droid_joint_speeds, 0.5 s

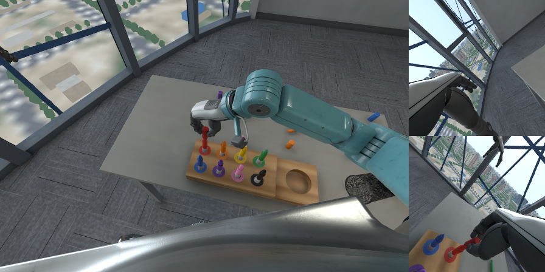R joints 42 36 -53 126 43 -74 16, 401 -63 171, 2 3 -100, 62 78 4, 13, tips 15 31 124, 21 59 125, 4 61 126. L joints 44 56 -12 97 60 -76 4, 560 410 308, 14 -3 -99, -98 17 -14, 96, tips 15 12 123, 21 -106 124, 4 -106 125. Torso joints 327. Base. Head -10 60. Camera 128 -12 616, 50 -9 -86, -18 -98 0

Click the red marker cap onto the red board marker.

[-0.08, 0.00, -0.04, -0.07, -0.08, 0.11, -0.05, 1.00, 0.001, 0.010, -0.002, 0.000, -0.006, -0.001, 0.000, -0.002, -0.002, 0.00, 0.00, 0.00, 0.00, 0.00, 0.00, 0.00, 0.00, 0.000, 0.000, 0.000, 0.000, 0.000, 0.000, 0.000, 0.000, 0.000, 0.000, 0.000, 0.000, 0.000, 0.00, 0.00]
